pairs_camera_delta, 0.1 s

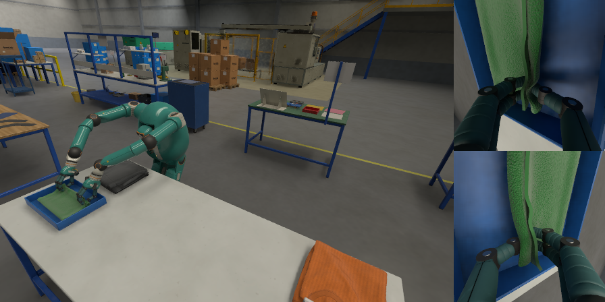R -1023 238 1350, -24 96 -11, -27 -17 -95, 3, tips 0 -10 144, 12 9 145, -12 10 145. L -832 297 1259, -41 91 -2, 52 25 82, 2, tips 0 10 143, 12 -10 145, -12 -9 145. Base. Camera 909, 5 -89 -45

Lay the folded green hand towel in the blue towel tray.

R: position x=+0 y=+0 z=+0 grip=+11 thumb thumb_x=+0 thumb_y=-6 thumb_z=+2 index index_x=+0 index_y=+7 index_z=+2 middle middle_x=+0 middle_y=+6 middle_z=+2 | L: position x=+1 y=-1 z=-1 grip=-2 thumb thumb_x=+0 thumb_y=-1 thumb_z=+0 index index_x=+0 index_y=+1 index_z=+0 middle middle_x=+0 middle_y=+0 middle_z=+1 | base forward=+0 left=+0 turn_left=+0.0
